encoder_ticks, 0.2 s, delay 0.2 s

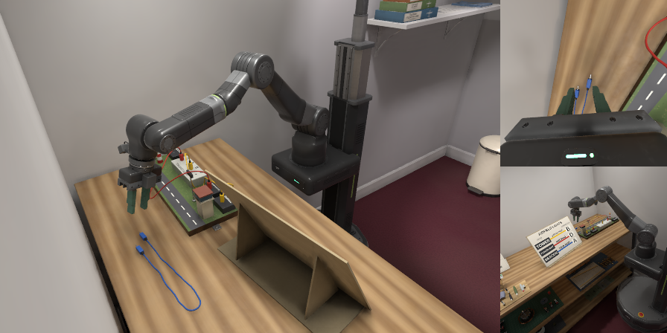R joints -15 57 39 -3 66 -97, 809 116 103, 30 2 -95, -88 -37 -29, 34. Torso joints 364. Base. Camera 947 947 690, -45 -72 -52, -83 55 -4
1881,2694,2495,2008,2805,948,34,364,0,0,2048

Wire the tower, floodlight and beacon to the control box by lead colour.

1848,2847,2266,1932,3035,864,34,364,0,0,2048
